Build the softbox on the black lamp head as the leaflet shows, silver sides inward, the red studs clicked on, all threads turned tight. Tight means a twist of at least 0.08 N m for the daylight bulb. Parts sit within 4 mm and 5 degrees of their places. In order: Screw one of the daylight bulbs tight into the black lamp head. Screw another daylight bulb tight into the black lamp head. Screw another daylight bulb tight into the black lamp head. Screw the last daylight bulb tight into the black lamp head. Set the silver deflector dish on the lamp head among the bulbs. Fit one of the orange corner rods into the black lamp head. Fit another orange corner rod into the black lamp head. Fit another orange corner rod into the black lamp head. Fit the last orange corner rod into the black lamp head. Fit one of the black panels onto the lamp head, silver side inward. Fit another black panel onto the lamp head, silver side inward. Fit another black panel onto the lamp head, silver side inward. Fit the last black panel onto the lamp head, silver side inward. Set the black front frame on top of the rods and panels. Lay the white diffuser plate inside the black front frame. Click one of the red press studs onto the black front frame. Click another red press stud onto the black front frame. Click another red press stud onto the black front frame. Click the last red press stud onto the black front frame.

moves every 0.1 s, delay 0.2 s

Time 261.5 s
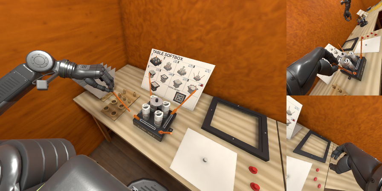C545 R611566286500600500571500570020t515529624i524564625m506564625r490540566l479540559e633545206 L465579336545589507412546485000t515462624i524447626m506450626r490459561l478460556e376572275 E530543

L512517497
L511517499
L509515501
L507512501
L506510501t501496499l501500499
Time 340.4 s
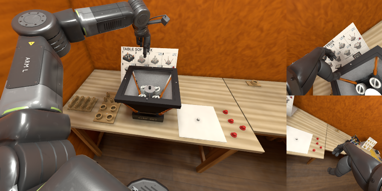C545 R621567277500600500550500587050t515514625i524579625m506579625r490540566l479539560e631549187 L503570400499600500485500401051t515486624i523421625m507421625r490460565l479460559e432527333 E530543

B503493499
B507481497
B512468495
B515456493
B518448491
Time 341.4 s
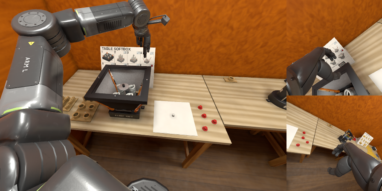C545 R621567277500600500550500587050t515514625i524579625m506579625r490540566l479539560e630549187 L503570400499600500485500401051t515486624i523421625m507421625r490460565l479460559e431527333 E530543

B507479497
B503492499
hold
hold
hold
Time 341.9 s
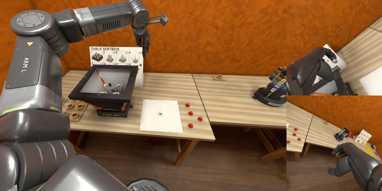C545 R620566278500600500550500587050t515514625i524579625m506579625r490540566l479539560e630549188 L502570400499600500485500401051t515486624i523421625m507421625r490460565l479460559e430528333 E530543

hold
hold
hold
hold
hold
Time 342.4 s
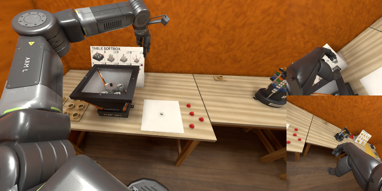C545 R621567278500600500550500586050t515514625i524579625m506579625r490540566l479539560e631549187 L503570400499600500485500401051t515486624i523421625m507421625r490460565l479460559e432527333 E530543

L502504493500499500500t500496500i500503500m500503500
L507509485500497500500t500495500i500505500m500505500
L515517475500494500500t500495500
L520524467500492500500t500496500i500505500m500505500
L523532460500492500500t500496500i500505500m500505500
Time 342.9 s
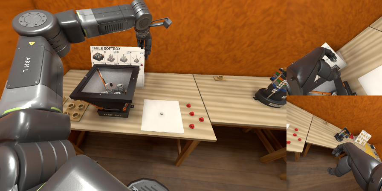C545 R621567277500600500550500586050t515514625i524579625m506579625r490540566l479539560e631549187 L506574395500600500489500401042t515482624i523425625m507425625r490460565l479460559e433527333 E530543

L524537457500493499500t500496500e515501504
L523541458500494499500t500498500i500501500m500501500
L521544460500495500500t501489498i500505499m500505499r500500499l500500499
L519546462499496500500t500498500i500501500m500501500r500500501l500501500
L518548464499497500500t501491498i500505499m500505499r500500499l500500499e527514508
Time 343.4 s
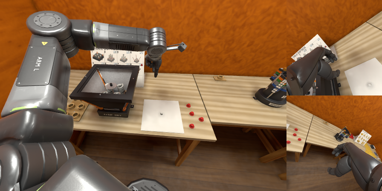C545 R621566277500600500550500586050t515514625i524579625m506579625r490540566l479539560e631549187 L518593375500600501501501400032t515477624i523430625m506430625r490460565l479460559e441529336 E530543

L516550465499496500500t500504501i500498501m500498501r500500501l500500501e529517508
L514552467500496500500e531519507
L510554472500496499500e530524506
L507554478500496499500
L504549486500496499500
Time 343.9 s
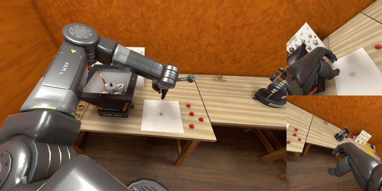C545 R621567277500600500550500586050t515514625i524579625m506579625r490540566l479539560e631549187 L526621357500600500508500400031t515476624i523430626m507430626r490460566l479461560e455538340 E530543

L502541492
L500530496500499500500
L499519498e508509500
L498509500e503504500
L499502500e501501500
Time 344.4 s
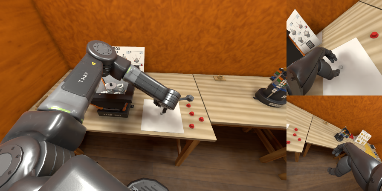C545 R621566277500600500550500586050t515514625i524579625m506579625r490540566l479539560e631549187 L527638354500600500511500401031t515476624i523430626m507430626r490460566l479461560e463550341 E530543

hold
hold
hold
L499505501
L499511501
L498516501
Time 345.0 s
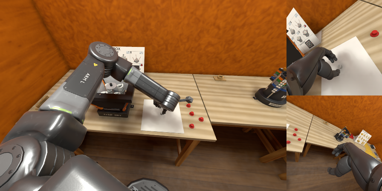C545 R621567277500600500550500586050t515514625i524579625m506579625r490540566l479539560e631549187 L528638354500600500511500401031t515476624i523430626m507430626r490460566l479461560e463551341 E530543

L498516500
L498514500
L499510500
L499505500
hold
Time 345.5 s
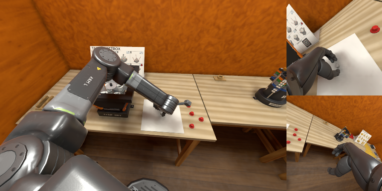C545 R621567277500600500550500586050t515514625i524579625m506579625r490540566l479539560e631549187 L527646355500600500511500401031t515476624i523430626m507430626r490460566l479461560e464556341 E530543

hold
hold
Lt500494500i500507500m500506500
hold
Li500507500m500506500
Lt500495500i500507500m500506500
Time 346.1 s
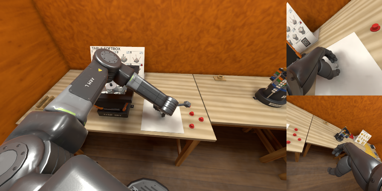C545 R621567277500600500550500586050t515514625i524579625m506579625r490540566l479539560e631549187 L527647355500600500511500401021t515472624i523436626m506435626r490460566l479461560e464556341 E530543

Li500507500m500506500
Lt500496500i500507500m500506500
Lt500495500i500508499m500506499
Lt500499500i500503499m500506500
Lt500496499i500504499m500502499
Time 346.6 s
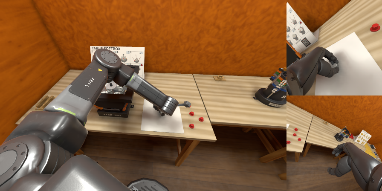C545 R621567277500600500550500586050t515514625i524579625m506579625r490540566l479539560e631549187 L527647355500600500511500401010t515468625i524444626m507442626r490460566l479461560e464556341 E530543

Lt501489497i499505498m499504498r500500498l500500498
Lt501482494i498508497m499506496r500500497
Lt501486495i498506497m499505497l501500497
Lt501486496i498507498m500507497r500500497
Lr500500497l501499497
L499493500
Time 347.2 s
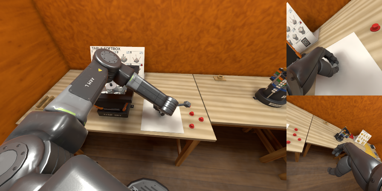C545 R621567277500600500550500586050t515514625i524579625m506579625r490540566l479539560e631549187 L527647355500600500511500401007t515466624i524445626m506443625r491460563l479461557e464556341 E530543

L499484500r499500497l500500498e498488500
L499469500l500500498e493478500
L498453500r500499497l500500498e490470499
L498440500t502485495i498508497m499508496l500499498e485465498
L498433500t502483494i498509496m499509496r500499498l500499498e482463496
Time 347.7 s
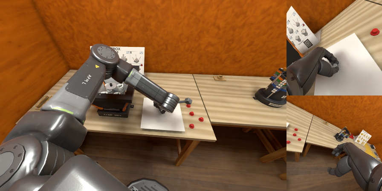C545 R621567277500600500550500586050t515514625i524579625m506579625r490540566l479539560e631549187 L527636355500600500511500401007t515466625i524446626m506443626r490460559l479460554e462549341 E530543

L497431501t502482493i498510496m499510495e482463494
L496430502r499499499e482464492
L493430503l500499499e481465490
L489431504t502482494r500499499e477469489
L481434505e472473488
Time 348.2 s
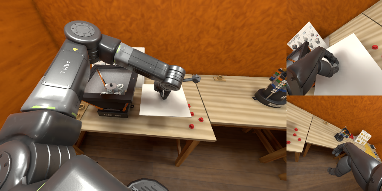C545 R621567278500600500550500586050t515514625i524579625m506579625r490540566l479539560e631549187 L526603356500600500511500401006t515466624i524447626m506443626r490458557l478459552e453531338 E530543

L470439507e463478487
L459446510e455485486
L451452511e449491484
L444461513e446500483
L439470514e444508482
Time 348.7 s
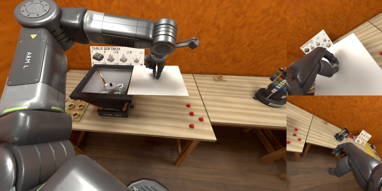C545 R621567277500600500550500586050t515514625i524579625m506579625r490540566l479539560e631549187 L511574360500600500511500401006t515466624i524447626m506443626r490458556l478458551e434521331 E530543

L436481515e444517481
L434489516e445524479
L433498516e448532478
L434505516e453536477
L437515515e458539476
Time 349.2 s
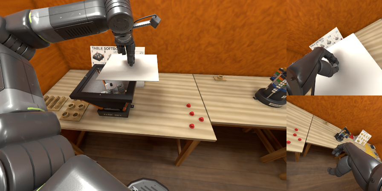C545 R621566277500600500550500586050t515514625i524579625m506579625r490540566l479539560e631549187 L479565367500600500511500401006t515466624i524447626m506443626r490458556l478458551e406530321 E530543

L442526514500501500500
L455535511
L471540507
L486536503
L496528501
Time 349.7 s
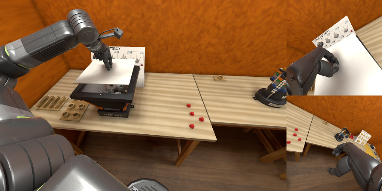C545 R621566277500600500550500586050t515514625i524579625m506579625r490540566l479539560e632549187 L454579373501600500510500400006t515466624i524447626m506443626r490458556l478458551e390549309 E530543

L500516500
hold
hold
hold
hold
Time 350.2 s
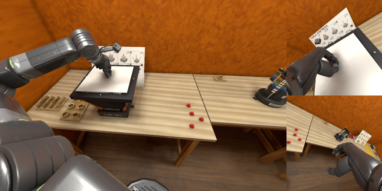C545 R621566277500600500550500586050t515514625i524579625m506579625r490540566l479539560e631549187 L453587374501600500510500400006t515466624i524447626m506443626r490458556l478458551e388553308 E530543

hold
hold
L501499500
L502499501
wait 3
L502501500502502500500
L503502500504503499500
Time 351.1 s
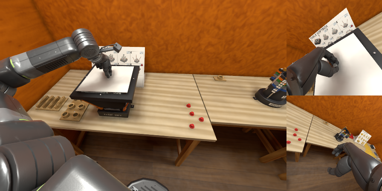C545 R621566277500600500550500586050t515514625i524579625m506579625r490540566l479539560e631549187 L453587374501600500510500400006t515466624i524447626m506443626r490458556l478458551e389552308 E530543

L503504499504503499500
L501503499
L501504500i497510496r500499500
L500504500
L501503500
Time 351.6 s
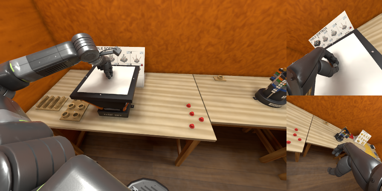C545 R621566278500600500550500586050t515514625i524579625m506579625r490540566l479539560e631549187 L454589374502600504507504400006t515466624i524447626m506443626r490457556l478458551e388554307 E530543

L500502500
hold
hold
hold
L500501500t502487496i498508497m500507497
Lt501495499i499503499m500503499
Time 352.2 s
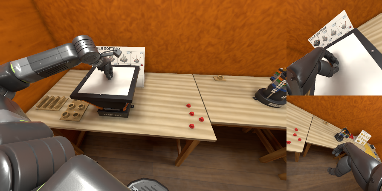C545 R621566278500600500550500586050t515514625i524579625m506579625r490540566l479539560e631549187 L454590374502600505507504400007t515467625i524446626m506443626r490457556l478458551e387554307 E530543

Lt500501500i500499500m500499500
Lt500501500i500498500
Lt500502500i500498500m500498500
Lt500502500i500498500m500498500
Lt500506500i500493500m500494500r500501501l500501501
Lt500511499i500484499m500490499r500500503l500500503
Lt500513500i499488500r500501504l500501504
Lt500511500i499493500m501495500r500503505l501503504
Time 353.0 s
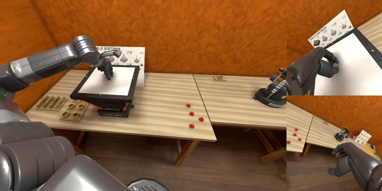C545 R621566278500600500550500586050t515514625i524579625m506579625r490540566l479539560e631549187 L454590374502600504507504400015t515469624i525441626m506438626r490457557l478458551e387554307 E530543

L501500500t499508500i499500500r500503504l501502505
L501495500t499508500i500498499m501498500r500502504
L501486500i500498500m500498500
L502479500500504500500t500501501r500500502l500500502
L504478499500512500500t500494500r500500502
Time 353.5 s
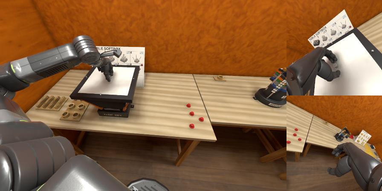C545 R621566277500600500550500586050t515514625i524579625m506579625r490540566l479539560e631549187 L454588374502600504507504400039t515484624i524430625m507430625r490461564l479461558e388554307 E530543

L514482495500522500500t501493501
L529487490499532501500t500494500r500499501
L545493485499536501500
L557499481499534501500e513482515
L564505479499530500500e518476520
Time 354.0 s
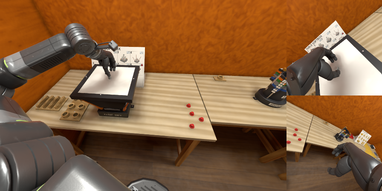C545 R621566278500600500550500586050t515514625i524579625m506579625r490540566l479539560e632549187 L462581371502600503473503404034t515478624i524429626m506429625r490460566l479461560e389552308 E530543

L565509478500526500500e525475524
L564513477500521500500e530475526
L563516476499517500500e536477528
L562518476499514500500e540478528
L562520476500512500500e546480528
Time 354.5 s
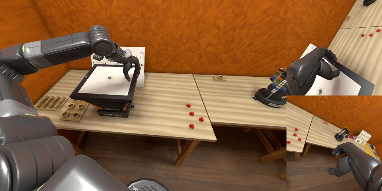C545 R621567278500600500550500586050t515514625i524579625m506579625r490540566l479539560e631549187 L495586360501600501431502428033t515477624i524429626m506429625r490460566l479461560e402540320 E530543

L561520477500511499500
L561522477500511499500
L560524478500512499500
L559526478500513500500e560499520
L558527479500514500500e560502516
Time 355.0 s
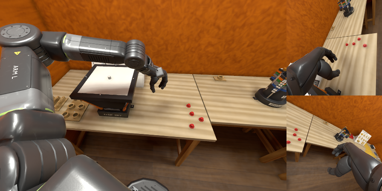C545 R621566277500600500550500586050t515514625i524579625m506579625r490540566l479539560e631549187 L523595349501600501419501442033t515477624i524429626m506429625r490460566l479461560e427533334 E530543

L558528479500515500500e560508513
L557532480500516500500e559515510
L555535481500517499500e559520506
L549541483500517499500
L542547486500517499500
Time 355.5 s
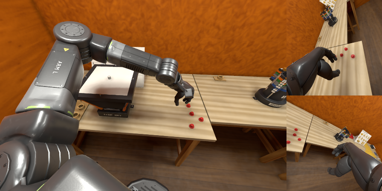C545 R621567278500600500550500586050t515514625i524579625m506579625r490540566l479539560e631549187 L555612338500600500405500468033t515477624i524429626m506429625r490460566l479461560e457538340 E530543

L531549490500515500500
L519547494501511500500e526532498
L509539497501507499500e516525498
L502528499500504499500e510516498
L499515500e504509499
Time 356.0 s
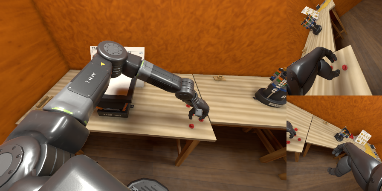C545 R621567277500600500550500586050t515514625i524579625m506579625r490540566l479539560e630549187 L569635333500600500400500490033t515477624i524429626m506429625r490460566l479461560e474553339 E530543

hold
L499501500
hold
hold
hold
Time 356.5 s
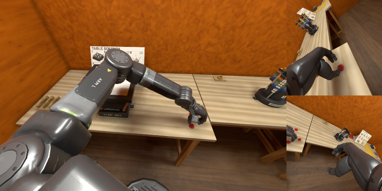C545 R621567278500600500550500586050t515514625i524579625m506579625r490540566l479539560e631549187 L569639333500600500400500492033t515477624i524429626m506429625r490460566l479461560e475555339 E530543

hold
hold
L497499500
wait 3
L497504500
L496511500
L496516500
